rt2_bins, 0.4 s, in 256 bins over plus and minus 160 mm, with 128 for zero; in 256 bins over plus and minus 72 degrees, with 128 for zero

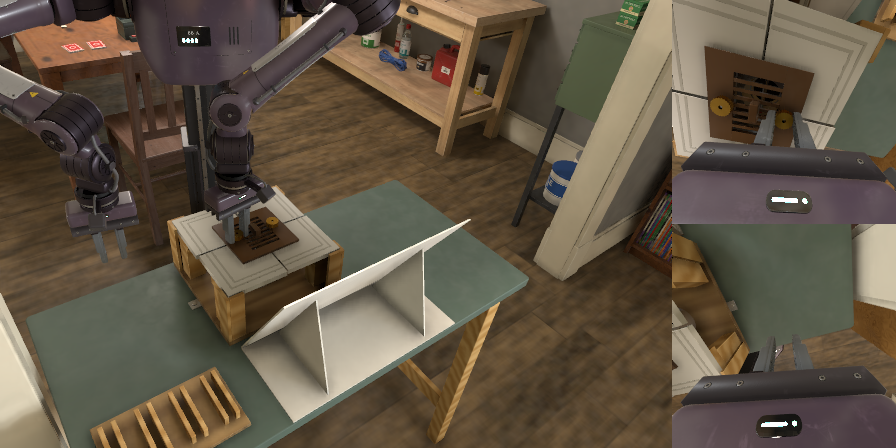R 394 -231 163, 0 1 -100, 15 -99 -1, 23. L 374 5 158, 0 0 -100, 49 -87 0, 24. Base. Camera 1190 -80 846, -73 27 -62, 28 96 8

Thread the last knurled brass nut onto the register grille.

0 128 128 128 128 128 128 201 128 128 128 128 128 37 219 128 128 128
